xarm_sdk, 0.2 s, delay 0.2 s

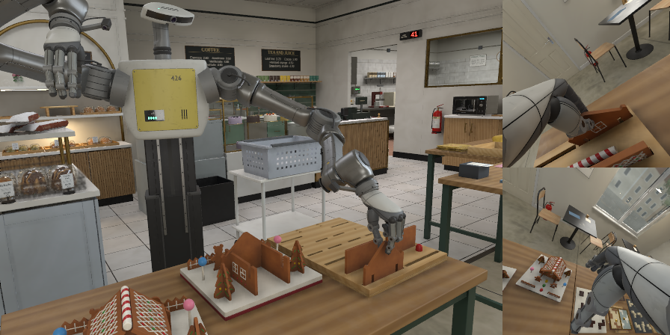R 603 -199 1323, 0 0 -100, 100 0 0, 104, tips 9 -10 133, 25 112 135, 7 113 135, -11 113 131. L 694 519 901, 5 2 -100, -92 -38 -6, 0, tips 17 -41 134, 17 -60 135, 7 -48 74, -11 -44 65. Base. Camera 1492 -14 1298, -96 22 -19, 23 97 -4
right.set_servo_cartesian([602.6, -199.3, 1323.0, -179.9, 0.1, 90.0])
right.set_gripper_position(850)
right.move_thumb(8.8, -10.0, 133.1)
right.move_index(24.9, 112.2, 134.9)
right.move_middle(6.5, 112.7, 135.3)
right.move_ring(-11.4, 113.1, 131.3)
left.set_servo_cartesian([694.0, 519.2, 900.8, -176.8, -0.1, -67.9])
left.set_gripper_position(0)
left.move_thumb(17.0, -41.4, 134.2)
left.move_index(17.4, -60.4, 135.4)
left.move_middle(6.7, -47.7, 73.9)
left.move_ring(-10.7, -43.6, 65.2)
base.move(0.0, 0.0, 0.0)

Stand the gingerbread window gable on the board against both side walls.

right.set_servo_cartesian([602.7, -199.2, 1322.9, -179.9, 0.1, 90.0])
left.set_servo_cartesian([693.4, 519.3, 910.0, -176.8, -0.1, -67.9])
left.move_thumb(17.9, -54.0, 129.8)
left.move_index(19.3, -48.3, 130.9)
left.move_middle(6.7, -47.8, 69.2)
left.move_ring(-10.8, -45.1, 61.2)
base.move(0.0, -0.1, 0.0)
